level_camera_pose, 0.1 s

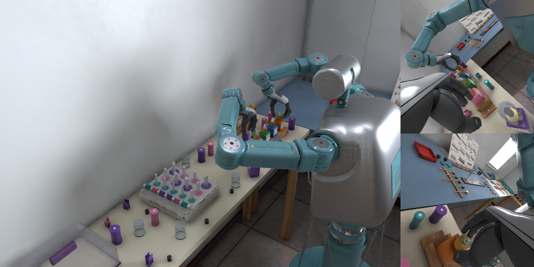R 378 861 1643, 0 100 0, 98 0 -21, 36, tips 15 21 125, 24 72 125, 6 73 126. L 184 786 1359, 0 100 0, -60 0 -80, 36, tips 15 -21 124, 24 -72 126, 6 -72 125. Base. Camera 1784, -1 50 86, 100 2 0
R595715661500600500598500479036t500500500i500500500m500500500 L546696590500600500440500420036t500500500i500500500m500500500 B500500500

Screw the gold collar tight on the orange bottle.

R595715661500600500598500479035t500502500m500499500 L546697590500600500440500420036
